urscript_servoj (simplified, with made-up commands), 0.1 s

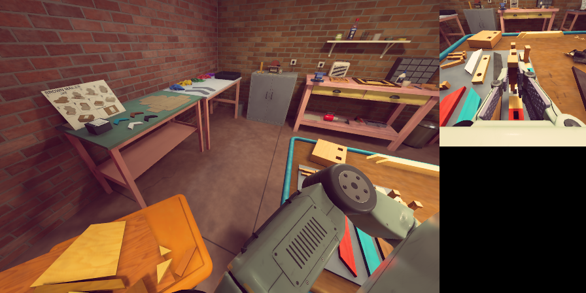R joints 74 104 114 94 -36 -98 63, 117 -673 111, 54 -79 -30, -83 -56 -2, 16. Torso joints 613. Base. Head -29 36. Camera 233 -42 579, 71 -39 -58, -48 -88 0
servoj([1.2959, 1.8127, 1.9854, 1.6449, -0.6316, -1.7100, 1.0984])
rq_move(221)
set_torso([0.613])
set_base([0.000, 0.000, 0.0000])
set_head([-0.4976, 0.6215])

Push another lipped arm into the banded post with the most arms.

servoj([1.3277, 1.7804, 2.0149, 1.6039, -0.5933, -1.7225, 1.0563])
rq_move(255)
set_base([0.000, 0.000, -0.0002])
set_head([-0.4963, 0.6220])
